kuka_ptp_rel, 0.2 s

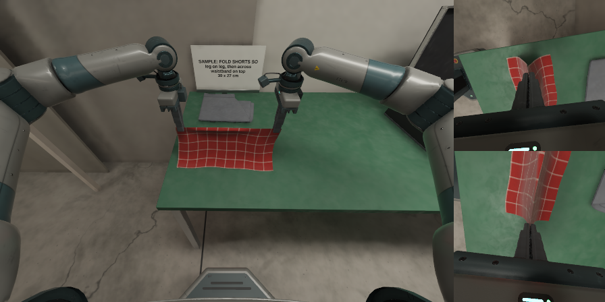R joints 88 36 -83 98 -91 96 -27, 629 -188 153, 1 0 -100, 100 -2 1, 2. L joints 92 35 -88 96 91 -93 -30, 635 176 154, 1 0 -100, 100 -2 1, 2. Torso joints 668. Base. Head 0 49. Camera 135 0 591, 66 0 -75, 0 -100 0

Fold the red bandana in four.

R: PTP_REL {A1 1.76, A2 -0.98, A3 0.90, A4 -3.23, A5 0.70, A6 1.17, A7 -2.17}
R: GRIP(0.0)
L: PTP_REL {A1 1.43, A2 -0.99, A3 1.07, A4 -3.28, A5 0.62, A6 -1.26, A7 -2.24}
L: GRIP(0.0)
